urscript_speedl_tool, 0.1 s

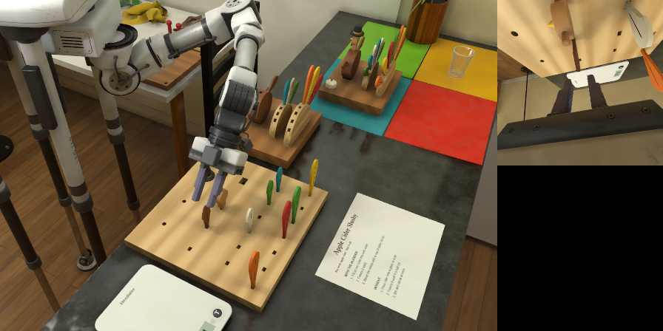R -83 727 675, -31 77 -56, 88 0 -48, 26. Base. Camera 844, 1 68 73, 100 -2 0

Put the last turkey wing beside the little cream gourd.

speedl(in_tool([0.023, 0.002, 0.021, 0.00, 0.00, 0.00]), a=5)
rq_move(195)
set_base([0.000, 0.000, 0.00])
